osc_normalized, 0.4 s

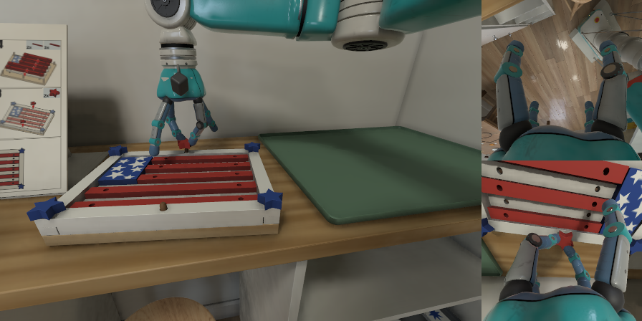R 529 -222 68, -1 0 -100, 94 34 -1, 12, tips 0 -12 122, 75 0 122, 0 13 122, -83 0 119. L 332 248 203, 0 0 -100, 0 -100 0, 126, tips 0 73 123, 73 0 123, 0 -73 123, -73 0 123. Base. Head -38 24. Camera 150 -57 202, 72 -56 -41, -62 -79 0

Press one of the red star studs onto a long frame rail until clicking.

[0.005, -0.004, -0.012, -0.001, 0.002, 0.015, 1.00, 0.000, 0.044, -0.044, 0.010, 0.000, -0.008, 0.000, -0.062, -0.068, -0.008, 0.000, -0.012, 0.000, 0.000, 0.000, 0.000, 0.000, 0.000, -1.00, 0.000, 0.000, 0.000, 0.000, 0.000, 0.000, 0.000, 0.000, 0.000, 0.000, 0.000, 0.000, 0.000, 0.000, 0.000, 0.000, 0.000]
